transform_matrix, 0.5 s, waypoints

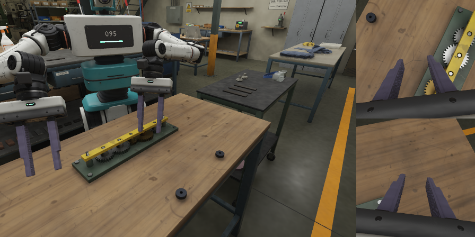R 651 -302 113, 59 -6 -80, -10 -99 0, 44. L 585 -8 104, 35 -25 -90, -59 -81 0, 50. Base. Camera 1112 -204 443, -76 44 -48, 49 87 2
right matrix: 0.800 -0.103 0.591 0.651 -0.084 -0.995 -0.059 -0.302 0.594 -0.003 -0.804 0.113; gripper: 0.044
left matrix: 0.729 -0.590 0.346 0.585 -0.534 -0.807 -0.252 -0.008 0.428 -0.001 -0.904 0.104; gripper: 0.050
base: 0.000 0.000 0.000

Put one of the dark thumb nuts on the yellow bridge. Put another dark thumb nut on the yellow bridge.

right matrix: 0.800 -0.103 0.591 0.651 -0.084 -0.995 -0.059 -0.302 0.594 -0.002 -0.804 0.113
left matrix: 0.745 -0.368 0.556 0.620 -0.297 -0.930 -0.217 0.016 0.597 -0.003 -0.802 0.113
